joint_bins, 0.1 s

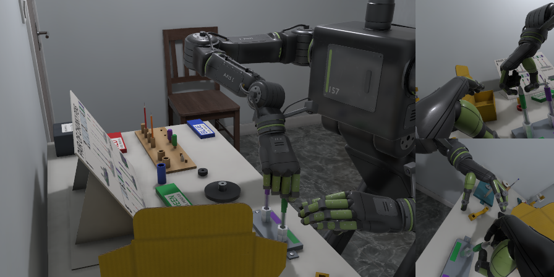R joints 92 18 -99 108 72 -48 31, 398 94 120, 0 0 -100, 39 92 0, 9, tips 18 30 106, 18 64 108, 7 43 74, -10 41 65, -22 40 59. L joints -14 13 23 127 83 -57 -26, 397 201 122, 42 -67 -61, -74 14 -66, 96, tips 15 12 123, 21 -106 124, 4 -106 125, -13 -107 122, -28 -104 102. Torso joints 392. Base. Camera 967 656 600, -51 -76 -40, -83 56 -1

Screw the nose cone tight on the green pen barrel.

125 127 131 119 151 127 87 23 128 128 128 128 128 128 128 128 128 128 127 128 128 128 128 128 128 128 128 128 128 128 255 128 128 128 128 128 128 128 128 128 128 128 128 128 128 128 128 128 128 128
